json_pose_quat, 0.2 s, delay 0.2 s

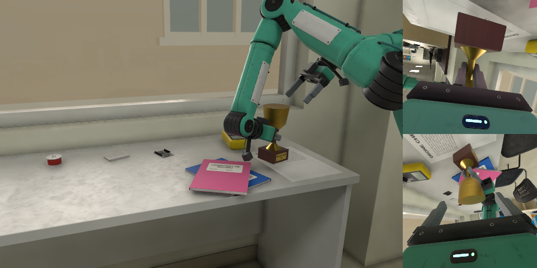R 416 271 1004, 7 67 -74, -100 10 0, 110. L 425 344 865, 36 -85 -38, 92 39 0, 15. Camera -514 945 1198, 90 -32 -29, -33 -94 0
{"right": {"position": [0.416, 0.271, 1.004], "rotation": [0.270, -0.626, 0.691, 0.242], "gripper": 0.110}, "left": {"position": [0.425, 0.344, 0.865], "rotation": [0.465, 0.460, 0.692, -0.307], "gripper": 0.015}}

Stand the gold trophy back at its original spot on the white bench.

{"right": {"position": [0.416, 0.272, 1.004], "rotation": [0.269, -0.626, 0.691, 0.242]}, "left": {"position": [0.433, 0.421, 0.868], "rotation": [0.493, 0.394, 0.730, -0.264], "gripper": 0.000}}
